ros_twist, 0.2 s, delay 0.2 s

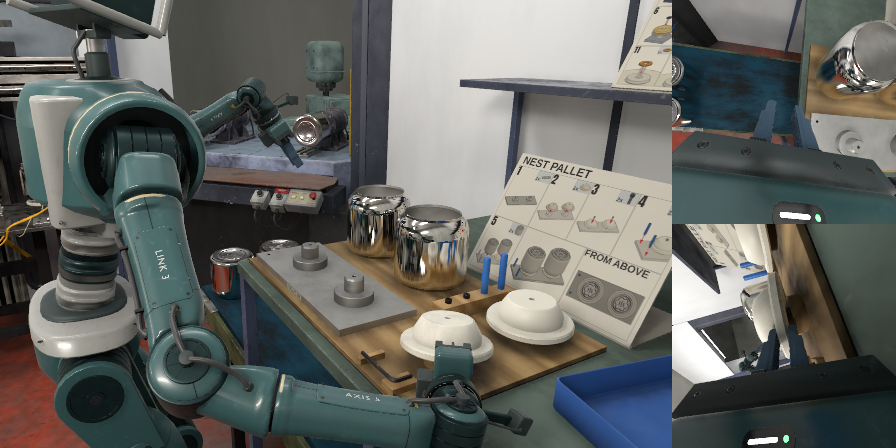R 419 -465 57, 60 78 -18, -11 -14 -98, 14. L 501 270 219, 52 -6 -85, -11 -99 1, 24. Base. Camera -56 -995 497, 45 84 -31, 88 -47 0

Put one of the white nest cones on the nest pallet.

right_twist: {linear: {x: -0.002, y: -0.003, z: 0.027}, angular: {x: 0.19, y: -0.13, z: 0.00}}
right_gripper: {position: 0.000}
left_twist: {linear: {x: 0.000, y: 0.000, z: 0.000}, angular: {x: 0.00, y: 0.00, z: 0.00}}
left_gripper: {position: 0.024}
cmd_vel: {linear: {x: 0.000, y: 0.000}, angular: {z: 0.00}}
